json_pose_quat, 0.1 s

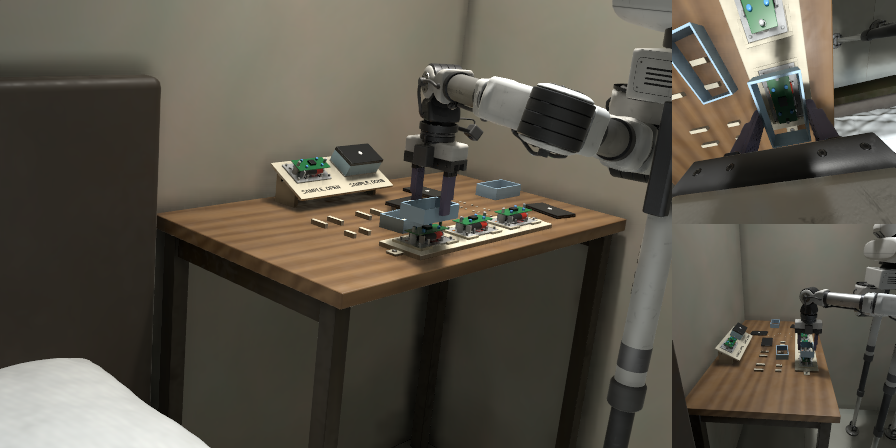R 533 197 82, -1 0 -100, -100 0 1, 57. Base. Camera -472 1489 480, 67 -70 -27, -70 -71 9
{"arm": {"position": [0.533, 0.197, 0.082], "rotation": [0.004, 0.706, -0.709, -0.002], "gripper": 0.057}, "base": [0.000, 0.000, 0.000]}

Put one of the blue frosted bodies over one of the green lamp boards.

{"arm": {"position": [0.533, 0.197, 0.079], "gripper": 0.053}}
